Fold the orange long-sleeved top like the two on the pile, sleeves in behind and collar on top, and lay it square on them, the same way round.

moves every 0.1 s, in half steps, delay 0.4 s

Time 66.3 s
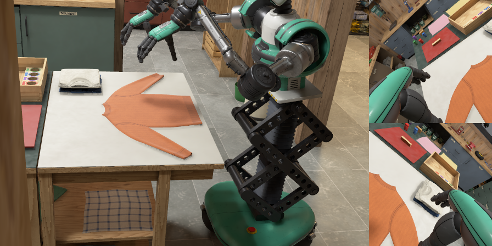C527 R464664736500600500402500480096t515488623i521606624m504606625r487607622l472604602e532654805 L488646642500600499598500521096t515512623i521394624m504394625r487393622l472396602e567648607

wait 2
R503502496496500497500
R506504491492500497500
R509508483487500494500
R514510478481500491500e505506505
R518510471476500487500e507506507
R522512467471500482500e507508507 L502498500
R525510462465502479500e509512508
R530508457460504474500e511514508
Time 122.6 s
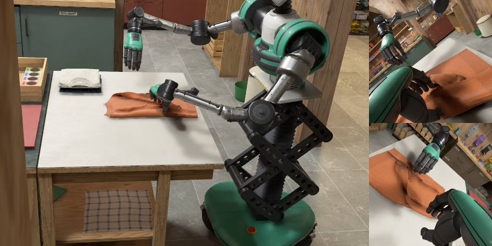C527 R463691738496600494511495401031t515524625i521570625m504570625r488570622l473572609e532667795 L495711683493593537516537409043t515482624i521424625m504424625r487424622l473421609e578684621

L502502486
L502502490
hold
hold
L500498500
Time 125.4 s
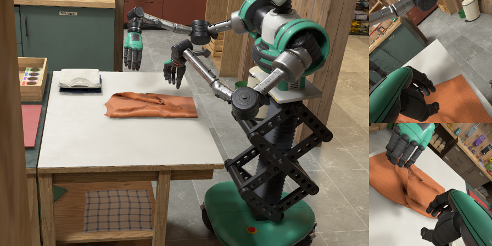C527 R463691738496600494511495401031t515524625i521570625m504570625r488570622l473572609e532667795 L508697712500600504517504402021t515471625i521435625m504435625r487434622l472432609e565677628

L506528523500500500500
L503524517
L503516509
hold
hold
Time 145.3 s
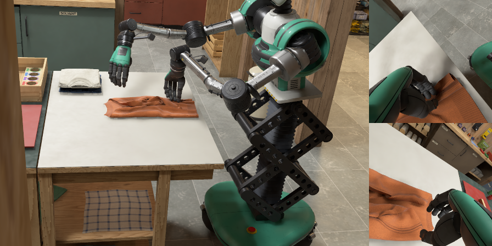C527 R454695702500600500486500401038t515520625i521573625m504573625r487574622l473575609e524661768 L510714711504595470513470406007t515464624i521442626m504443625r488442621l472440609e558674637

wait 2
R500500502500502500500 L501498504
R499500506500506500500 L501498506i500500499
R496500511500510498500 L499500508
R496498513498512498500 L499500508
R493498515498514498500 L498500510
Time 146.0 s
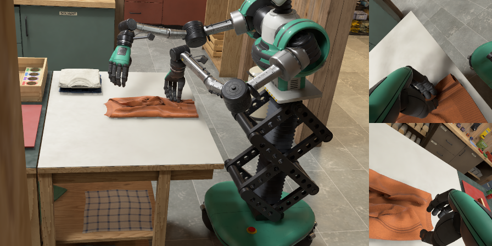C527 R454695702500600500486500401038t515520625i521573625m504573625r487574622l473575609e524661768 L510714711504595470513469406006t515464624i522443626m504443625r488442621l472440609e558674637

R495500515498514498500 L499500508i499499501
R496500509500510498500
hold
R500498500 L502498500
hold
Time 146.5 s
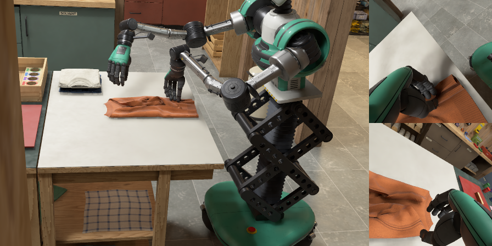C527 R453694705502600499476499403038t515520625i521573625m504573625r487574622l473575609e525663771 L510714713505595470513469406006t515464624i522443625m504443625r488442621l472440609e557674639

R500500502t500503500i500498500m500497500r500497500l500498500 L500498500t500503500i501497500m500497500r500497500l500497500
R497500508498506498500t500504499i500499500m500499500l500497500 L500486502t500508500i500491500m500491500r500491500l500492500e494488499
R496498511498514498500t501511498i500496499m500498499 L500472502t500512500i500488500m500488500r500491500l500491500
R493498515498518498500t500501500i500501500m499500500 L500462502r500491500l501491500
R494500513498518498500t500505499i500498500m500498500 L500460502502496500500
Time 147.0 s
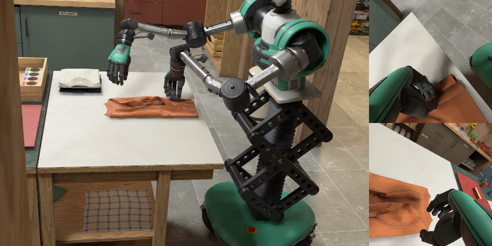C527 R452695706502600499473500404038t515520625i521573625m504573625r487574622l473575609e525663772 L510714713504595470513469406006t515464624i521443626m504443625r488442621l472440609e557674639

R494500511498518498500t499496501i500500501 L497462495506486501500l500497500
R494500511499518496500t500501500m500499500 L492468486510478502500
R494500509499516496500t500496501 L488472476512472502500
R495498507498516498500i500499500 L483476469514472501500
R495498505498518498500 L480478464514472501500
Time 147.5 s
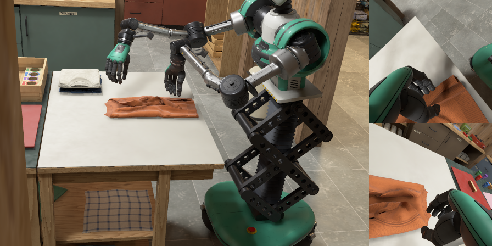C527 R451695708504600497463499407029t515527624i521571625m504571625r488571622l473573609e526664774 L510708714504595470514470406030t515476624i521431625m504431625r488431621l473428609e556671639

R495498507498518498500 L475480459514472502500
R495500505500518498500 L472482454512472502500
R495500503498518498500 L470486452512474502500
R496500499498516498500 L468486452514474502500
R496500499496516497500 L467488449514472502500
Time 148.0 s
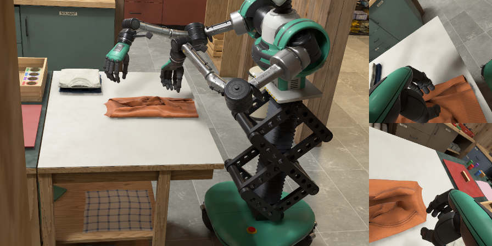C527 R449695710507600495449499414031t515524624i521570625m504570625r488571622l473573609e527665776 L506701708509598482536480409031t515476624i521430625m504430625r488430621l472427609e559672632

R496500497496516497500 L464490451514472502500
R496500497496518497500 L463494455512472502500
R496502497496518499500 L462496461512472500500
R497502495496518499500 L464498465512472502500
R497504495496516499500 L461498467508472501500
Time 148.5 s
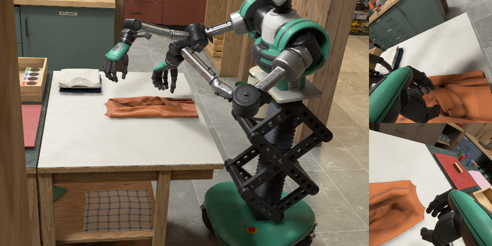C527 R448695711508599492436499423031t515524624i521570625m504570625r488571622l473573609e527667777 L498697696509600496558492419031t515476624i521430625m504430625r488430621l472427609e565673623

R497502493496516499500 L459502468506470499500
R497504493496518499500 L453500469506470499500
R497504491496518497500 L451502469504470501500
R497506491496518497500 L447502468504470501500
R496506491496516499500 L447504468504470501500
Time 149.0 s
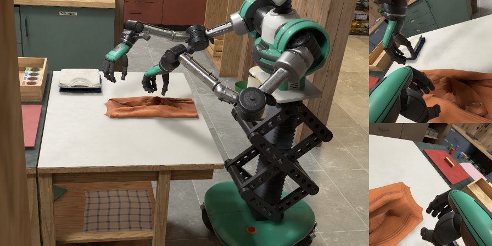C527 R447695710508599487425498434031t515524624i521570625m504570625r488571622l473573609e528669778 L489696686507599509576500436031t515476624i521430625m504430625r488430621l472427609e569674620

R497508491496516499500 L445504470506470501500
R497508491496518499500 L444506472506470501500
R498508489496518499500e500504500 L444506474504470499500
R498510489496516499500 L445508476504470499500
R496510491498514500500 L449508481504470501500
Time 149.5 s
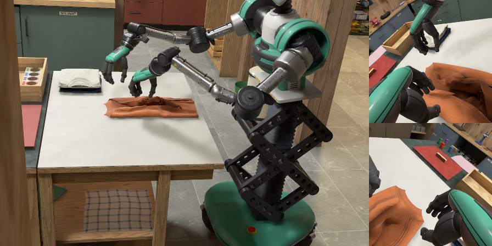C527 R446697708507598483415497447031t515524624i521570625m504570625r488571622l473573609e529671777 L476697678505599515591502458031t515476624i521430625m504430625r488430621l472427609e566673622

R497512493498512498500 L452510483504472501500
R499516492498508500500 L457512488504478501500
R499522492 L463516491502486500500
R497524491500500500500 L470524499500492502500
R497524493 L473530501
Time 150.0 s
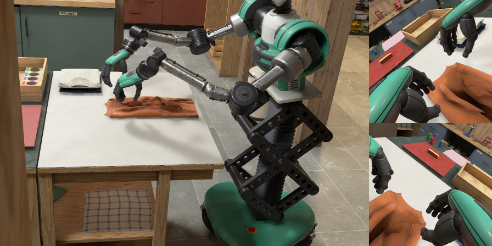C527 R445699705505598479408496460031t515524624i521570625m504570625r488571622l473573609e530672777 L461699672501598521599503484031t515476624i521430625m504430625r488430621l472427609e562671627

R499522496 L480530500
R501518496 L486522501
L494512501
R500504498 L498504502
R500500500
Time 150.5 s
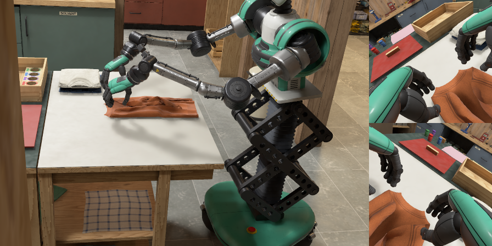C527 R444705703505597478407497463031t515524624i521570625m504570625r488571622l473573609e531674774 L452704670498597522600503496031t515476624i521430625m504430625r488430621l472427609e557670633

hold
hold
hold
R500504500 L500504500
R500508500500500498500 L498508502500500498500
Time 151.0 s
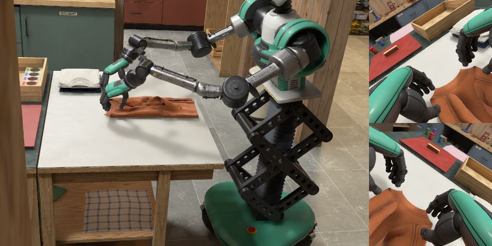C527 R444707702505597478407497463031t515524624i521570625m504570625r488571622l473573609e531674774 L449707670497597522600504496031t515476624i521430625m504430625r488430621l472427609e556670635

R498514500 L495512503
R498514500500500498500 L493514503500500498500
R498516500502500498500 L496516501501500496500
R500514500502500498500 L498514502
R500514500500500498500 L498514500498500498500
R500516500500500498500 L500516500
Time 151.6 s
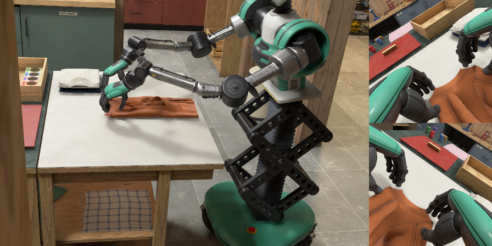C527 R444709702506597478407498463031t515524624i521570625m504570625r488571622l473573609e531674773 L449709670498597522600503496031t515476624i521430625m504430625r488430621l472427609e556670636

R500516500 L500514500
R500514500 L500514500
R500512500 L500512500
R500508500 L500510500
R502506500 L500506500
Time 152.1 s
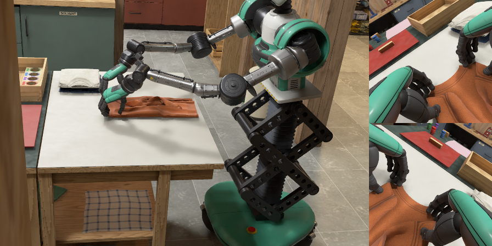C527 R444714702508597479407500463031t515524624i521570625m504570625r488571622l473573609e531675772 L448713670501598522600500496031t515476624i521430625m504430625r488430621l472427609e554669639

hold
R500506500
Rm500501501
Rt500503500i500497500m500498501r500497500l500497500 Lt500497500i500503500m500502500r500502500l500503500
R502506500t500505500i500495500m500496501r500495500l500495500 L502504500t500495500i500505500m500505500r500505500l500505500
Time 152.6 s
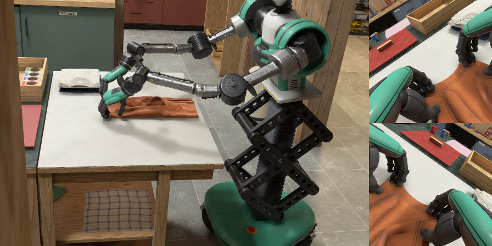C527 R444715702508597479407499463031t515524624i521570625m504570625r488571622l473573609e531675771 L448715670501597522600500496031t515476624i521430625m504430625r488430621l472427609e554670640

R504506501t500505500i500495500m500495500r500495500l500495500 L504504501i500505500l500505500
R506506503t500505500i500495500m500495500r500495500l500495500 L506504499t500496500i500506500m500505500r500505500l500505500e504500491
R508506503t500505500i500495500m500495500r500495500l500495500 L506504499t500496500i500506500m500505500r500505500l500505500e504500491
R506506503t500505500i500495500m500495500r500495500l500495500 L504504499t500496500i500506500m500505500r500505500l500505500e503502492
R506506503t500505500i500494500m500495500r500495500l500495500 L504506501t499496500i500506500m500505500r500505500l500505500
R506506503t500505500i500494500m500495500r500495500l500495500 L506504499t500496500i500506500m500505500r500505500l500505500
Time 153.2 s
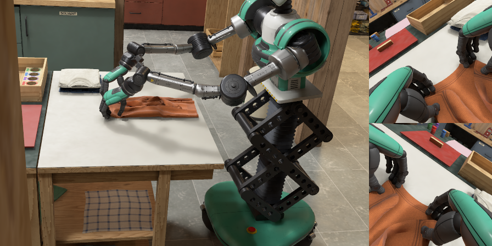C527 R444715702508597479407499463022t515527625i521565625m504565625r488565622l472567609e531675771 L449715671501598522600500496023t515473624i521435626m504435625r488434621l472433609e555670639

R506506503t499506500i500494500m500495500r500495500l500495500 L506504499t500496500i500506500m500505500r500505500l501505500
R506506503t499506500i500494500m500495500r500495500l500494500 L506506499t500495500i500506500m500506500r500505500l501505500
R506506503t499507499i500493499m500495500r500494500l500494500 Lt500495500i500507499m500506500r500505500l500505500
R506506503t500508499i500492498m500494500r500494500l501494500 L504506499t500495500i500506498m500506499r500505500l500505500
R506508503t500508499m500494499r500494499l501494500 L506506499500500498500t500494499m500507499r500505500l500505500
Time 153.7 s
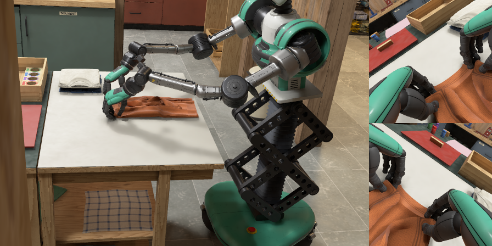C527 R446715703508597479407499463008t516534625i521556626m504558625r488558622l472559609e532676773 L450715671500598522600500496009t515467624i521445626m504442626r488442622l472441609e556670638

Rt499503499i499497499m500493499r500495499 Lt500498499i500502499m500507499r500505500l500505500
Rt500510497i499494498m500497498 Lt500491497i500504498m500503498
Rt501522492i498488495m501494497 Lt502478493i499510496m500505497
Rt503533485i498482492m501492495 Lt503466486i498515493m501508495
Rt504536482i498479491m501490495 Lt504463483i497518491m501510495
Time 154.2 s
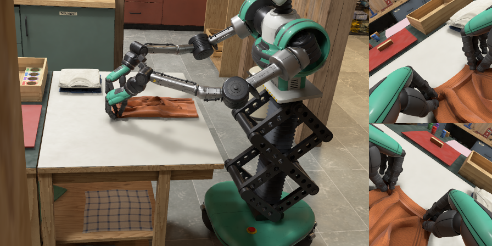C527 R447715703507597479407499463000t516537626i522552626m504553626r487549622l472550610e533677774 L451715671501597522600500496001t515466625i521451625m504448627r488450622l472449609e557671636

hold
hold
hold
hold
R500500502 L500498498
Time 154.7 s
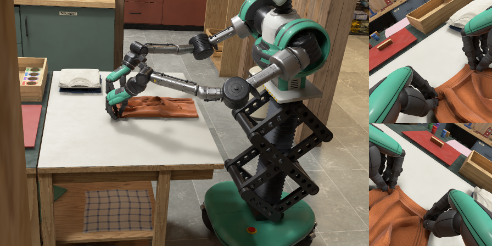C527 R447715703508597479407499463000t515539625i521551626m504551625r487547621l473549609e533677774 L451715671501597523600500496000t516464625i521450625m505449626r488453622l472451609e557671636

R500494502 L500492498
R500488502 L500484498
R502480500 L502478500
R504474501 L504476501500500502500
R506472501 L506474501
R508470501500500502500 L508470501500500502500
R510466502 L510464502500500502500
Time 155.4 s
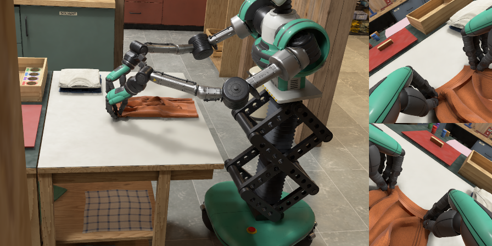C527 R447714703508597479407500463000t515539625i521551626m504551625r487547621l473549609e533677774 L451714671501597522600500496000t516463625i522450626m505449626r488453622l472451609e557671636

R516464503500500502500 L514462502500500502500
R518460503499500504500 L520460504500500502500
R524460504 L524460504499500504500
R528458505499500504500 L528460503
R531458506499500504500 L531460506499502504500
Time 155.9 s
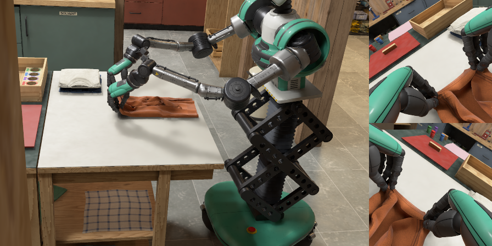C527 R449707704507597479407499463000t515540625i521551626m504551625r487547621l473549609e532676776 L453707671499598522600502496000t516463625i522450626m505450626r488453622l472451609e558671633

R533462506499500504500 L533460506
R537464507499500504500 L537462507499500504500
R539466507499500504500t504535483 L539464507499500504500
R541466507499500504500e509500528 L544468506499500504500
R546470506499500504500e509500530 L544470506499500504500
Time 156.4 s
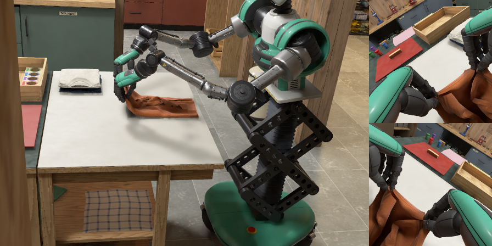C527 R455696705503598478407495463000t515540625i521551626m504551625r487547621l473549609e534677781 L459696672496598521600505496000t516463625i522450626m505450625r488453622l472451609e561671628

R546474506499500504500 L543476508501500506500e523502472
R543480508499498504500 L545480508
R541482507499498504500 L543482508499502504500
R539486507499500504500 L537486507499502504500
R524492504 L524492502
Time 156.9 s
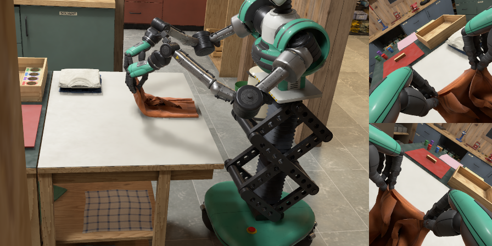C527 R465687706499597477407490464000t515541625i521550626m504552626r487547621l473549609e536677788 L469687673491598520599510496000t516463625i522450626m505450625r488453622l472451609e566673622

R510498502
hold
hold
hold
R500498500
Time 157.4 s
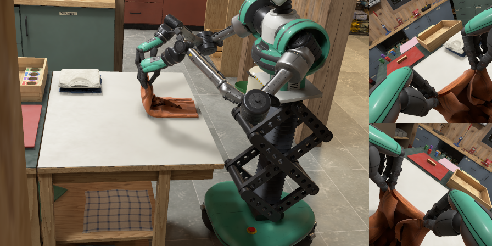C527 R474683708495597477408486464000t515541625i521550625m504552626r487547621l473549609e540679793 L479683675487597520599514495000t516462625i522449626m505450625r488453622l472451609e572674616

hold
B494500500
B481500500
B465500500
B453500500
B449500500
